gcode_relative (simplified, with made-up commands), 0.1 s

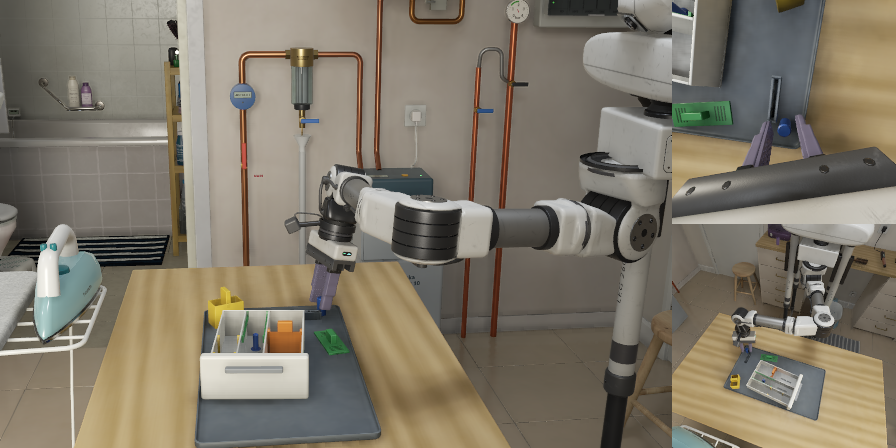R 694 -226 34, 21 7 -97, 35 -94 0, 32. Camera 850 1208 604, -12 -95 -28, -99 12 1

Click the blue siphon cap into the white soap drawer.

G91 G1 X0.1 Y0.0 Z0.8 A0.0 B0.0 C0.0 S8.1
